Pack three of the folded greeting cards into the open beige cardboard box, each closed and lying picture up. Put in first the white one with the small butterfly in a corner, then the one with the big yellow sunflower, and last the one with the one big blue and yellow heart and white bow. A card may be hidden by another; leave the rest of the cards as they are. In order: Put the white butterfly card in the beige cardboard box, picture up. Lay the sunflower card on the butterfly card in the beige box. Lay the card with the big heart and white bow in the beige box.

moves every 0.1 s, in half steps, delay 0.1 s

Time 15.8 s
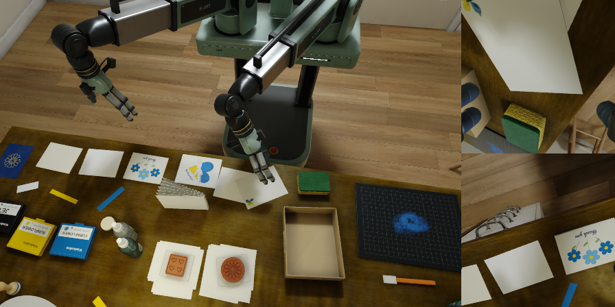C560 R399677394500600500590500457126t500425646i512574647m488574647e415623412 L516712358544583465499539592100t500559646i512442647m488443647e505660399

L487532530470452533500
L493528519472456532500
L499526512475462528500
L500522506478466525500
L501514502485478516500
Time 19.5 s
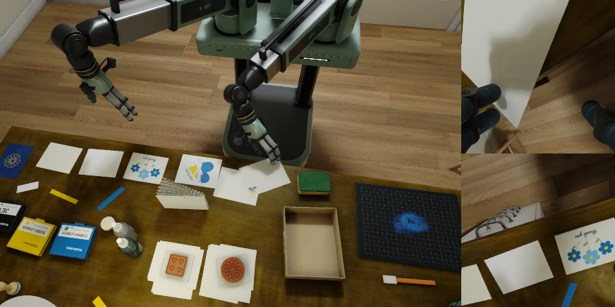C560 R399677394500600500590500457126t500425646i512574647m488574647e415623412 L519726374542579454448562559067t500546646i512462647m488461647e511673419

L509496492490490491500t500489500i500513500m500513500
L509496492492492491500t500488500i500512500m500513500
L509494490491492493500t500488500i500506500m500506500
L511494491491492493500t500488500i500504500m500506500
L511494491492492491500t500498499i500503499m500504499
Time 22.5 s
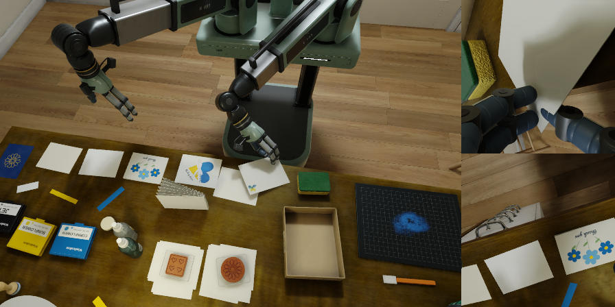C560 R399677394500600500590500457126t500425646i512574647m488574647e415623412 L522723370559564451451577541001t500511644i512491646m488493646e504678416

L513432489
L524416482
L527418479504504501500
L522434481512508501500t500494498m500506498
L517454484520514504500m500506497
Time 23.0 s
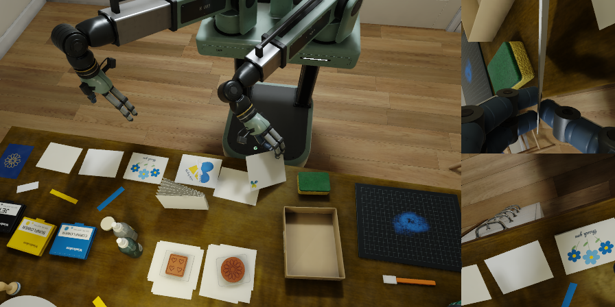C560 R399677394500600500590500457126t500425646i512574647m488574647e415623412 L526707367558566452451575543000t500508643i512495645m488494646e507666415

L512468489526518503500m500507497
L512474487530522504500i500506498
L513474485533526507500
L516474480535530510500
L520472474536534512500
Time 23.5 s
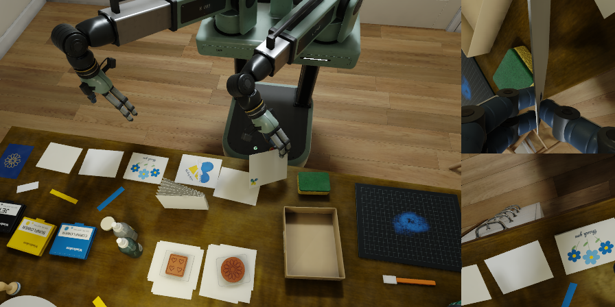C560 R399677394500600500590500457126t500425646i512574647m488574647e415623412 L528701364548578459457562566000t500508644i512495646m488495646e514655409

L522472467535540514500
L526470460537546517500
L529470450536554521500
L532470440532560526500
L534470431527566529500
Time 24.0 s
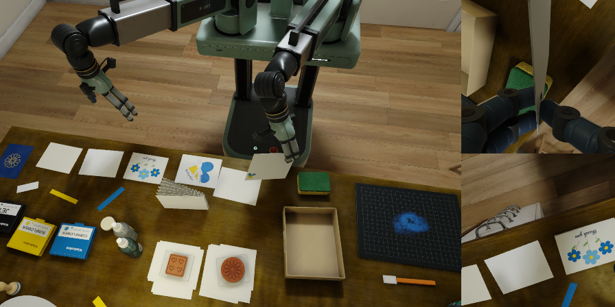C560 R399677394500600500590500457126t500425646i512574647m488574647e415623412 L533695356525592471478535591000t500508644i512495646m488495646e528643398

L537472423522568531500
L536474417516568532500
L534476412509568534500
L533478406500568535500
L532480401493568538500i500507497
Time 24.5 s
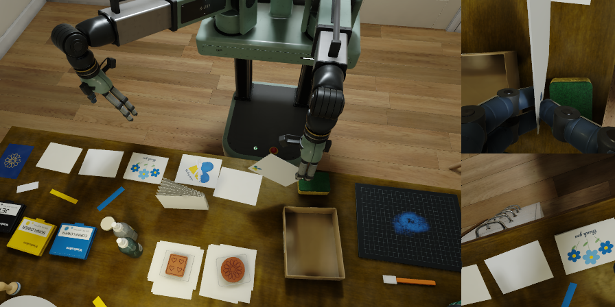C560 R399677394500600500590500457126t500425646i512574647m488574647e415623412 L540690338489597481521521595000t500508644i512495646m488495646e550635377

L532484397485568537500
L530488396477566537500
L528492396467560536500
L525496399459556534500
L522500402451552532500
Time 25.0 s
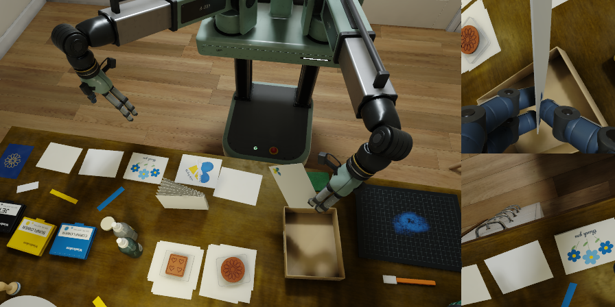C560 R399677393500600500590500457126t500425646i512574647m488574647e415623412 L545687315453586482555545571000t500508644i512495646m488495646e572636353

L518506409446546528500
L514510421441540525500
L510514434438532520500
L508518450440524514500
L506520464443518511500
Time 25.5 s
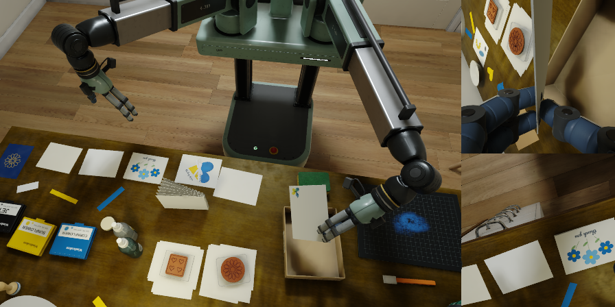C560 R399677393500600500590500457126t500425646i512574647m488574647e415623412 L548688297430564469559577525000t500508644i512495646m488495646e588648341

L505522476446514505500
L502522484449510504500
L502516492462504502500
L501510496479502500500
hold
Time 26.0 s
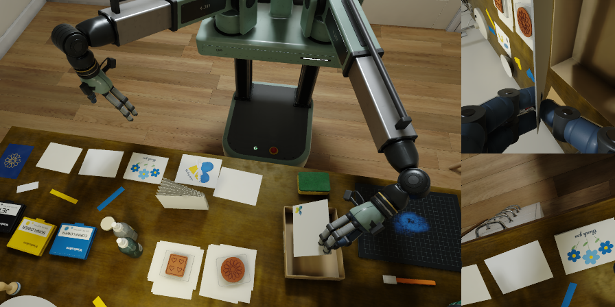C560 R399677393500600500590500457126t500425646i512574647m488574647e415623412 L549692292425547454557582490000t500508644i512495646m488495646e592662344

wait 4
L499498502
hold
hold
hold
L498520501
L496542501
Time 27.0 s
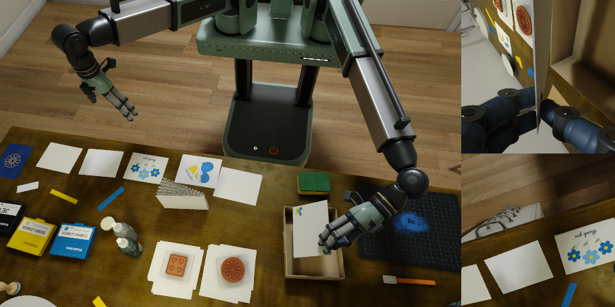C560 R399677394500600500590500457126t500425646i512574647m488574647e415623412 L549693292425547454557581489000t500508644i512495646m488495646e592662345

L496558501
L496558501
L498550501
L500538500501498496500
L502524501508492488500
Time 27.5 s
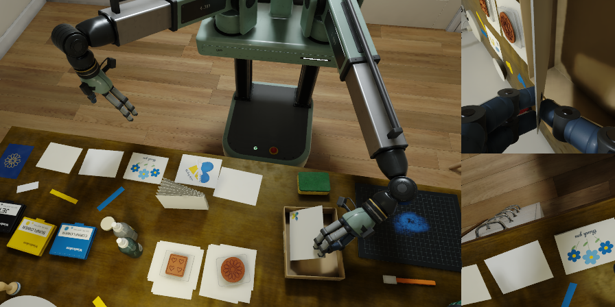C560 R399677393500600500590500457126t500425646i512574647m488574647e415623412 L548705292425547454557581489000t500508644i512495646m488495646e591672345

L502514501515488477500
L502506501519484470500
L504506499520482466500
L504504499520482466500
L504506499522482467500
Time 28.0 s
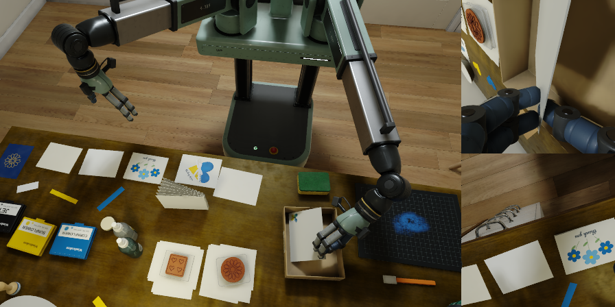C560 R399677394500600500590500457126t500425646i512574647m488574647e415623412 L549708292440565454572570504000t500509644i512495646m488495646e585667345

L504506499522484467500
L505508497524484467500
L505510497524484467500
L505510497523484471500
L504506499514490479500
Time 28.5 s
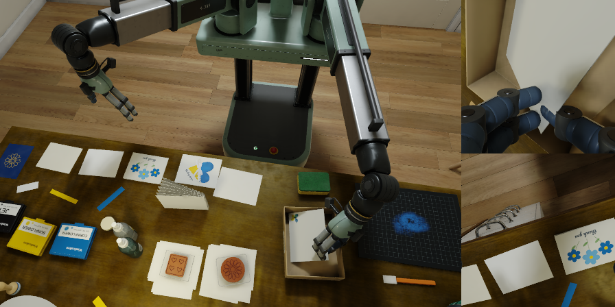C560 R399677394500600500590500457126t500425646i512574647m488574647e415623412 L550711291464585461584548525000t500511645i512495646m488495646e574659341

L504504499508494488500
Lt500489495m500505498
hold
L502504501501500498500
L502502501t500491497i500506498m500504499
L506500500t500497499i500502500m500501500
L511494499t500501500i500499500m500499500
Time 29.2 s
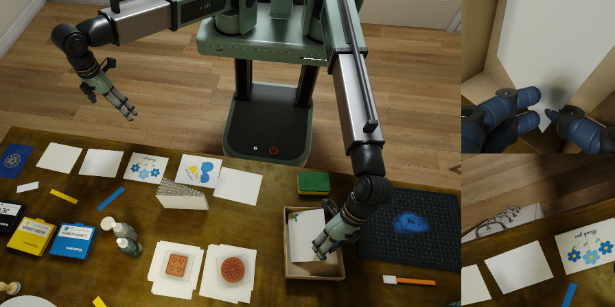C560 R399677394500600500590500457126t500425646i512574647m488574647e415623412 L551711292470588464586541530002t500514646i512494646m488495646e570657339

L511484497499500496500t500503500i500497500m500497500
L509472498t500505500i500495500m500495500
L504458499t500508499i500489500m500488500
L499450502500500500500t500504499
L487450509498492506500t500500499
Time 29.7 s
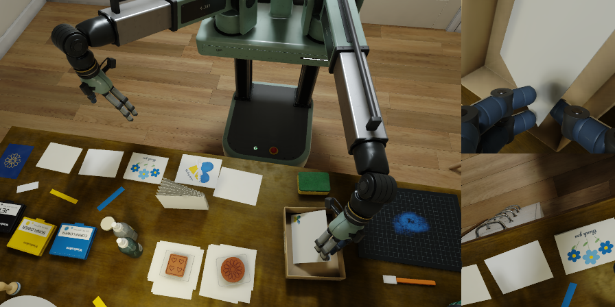C560 R399677393500600500590500457126t500425646i512574647m488574647e415623412 L553707291472589464587539530013t500519646i512489646m488489646e570653338

L470452518495482511500i500497501m500497501
L438460536494474515500
L410468551491470516500
L391476562491472516500
L385484567492476514500
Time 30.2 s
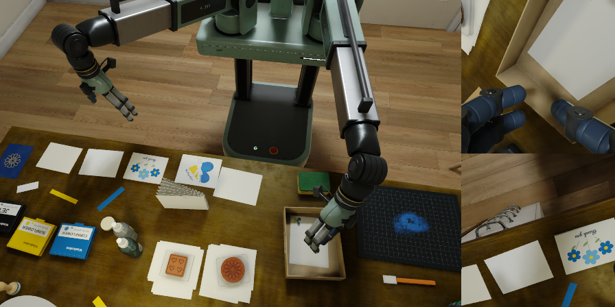C560 R399677394500600500590500457126t500425646i512574647m488574647e415623412 L543698296471585457579547540020t500520645i512482647m488482647e563647348

L385486569494480513500
L383488568495482511500
L383488568497484512500
L383490568497484512500
L385490569497484512500
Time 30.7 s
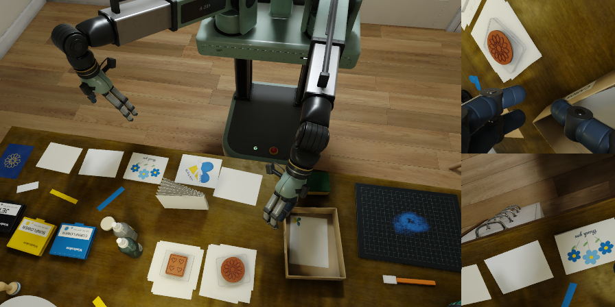C560 R399677393500600500590500457126t500425646i512574647m488574647e415623412 L517695311471580448566556549020t500519645i512482647m488482647e542647367

L385490569495486511500
L385488569495486511500
L385488569497486512500
L385488569497486512500
L383488568497486512500
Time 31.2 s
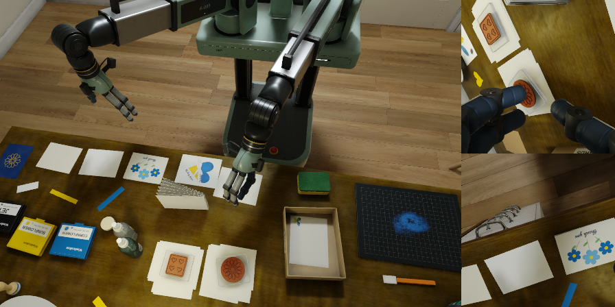C560 R399677394500600500590500457126t500425646i512574647m488574647e415623412 L491692326471576442555563555020t500519645i512482647m488482647e521647383

L383488568497486512500
L383488566498486514500
L383490566498484514500
L384494563498482516500
L398506552497480518500
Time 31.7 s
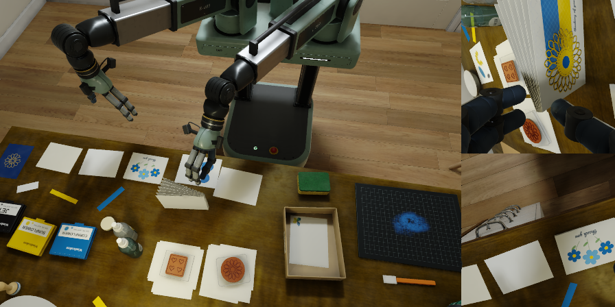C560 R399677394500600500590500457126t500425646i512574647m488574647e415623412 L464690341471572437543569559020t500519645i512482647m488482647e499647398

L417516536496480520500
L449516519498486516500
hold
L496502501
hold
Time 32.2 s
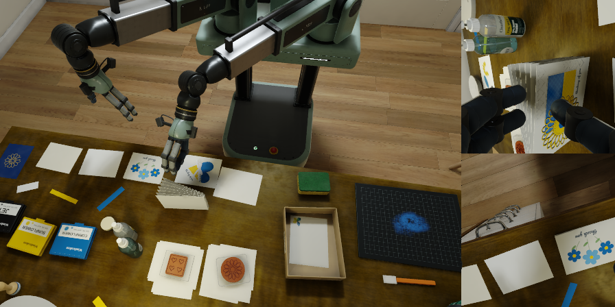C560 R399677394500600500590500457126t500425646i512574647m488574647e415623412 L448692348471567432527574562020t500519645i512482647m488482647e485652406

hold
hold
hold
L504498499
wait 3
L513506485
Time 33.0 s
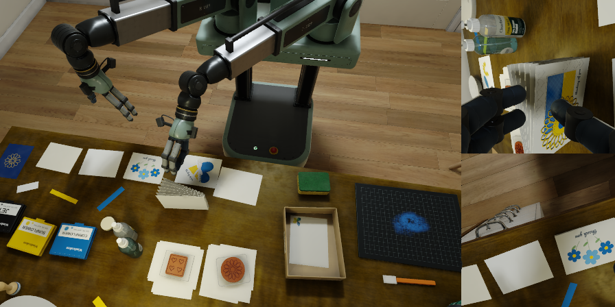C560 R399677394500600500590500457126t500425646i512574647m488574647e415623412 L448692348471567432527574562020t500519645i512482647m488482647e485652406

L523514471
L532520461500498500500
L531520463
L522518475
L513516489
